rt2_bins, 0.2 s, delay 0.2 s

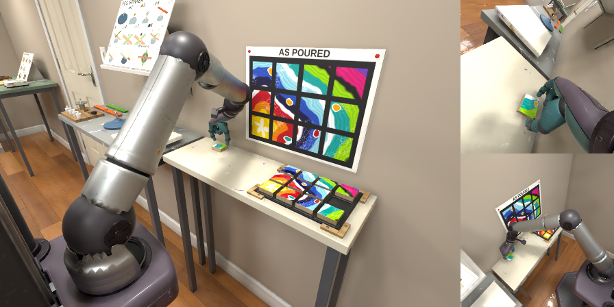R 612 263 42, 14 1 -99, -3 100 0, 37, tips 15 11 124, 15 82 125, 6 44 74, -10 40 66, -21 39 59. Base. Camera -20 -402 437, 64 62 -45, 69 -73 -2

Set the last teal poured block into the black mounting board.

0 128 128 127 128 128 128 156 128 128 128 128 128 128 128 128 128 128 128 128 128 128 128 128 128 128
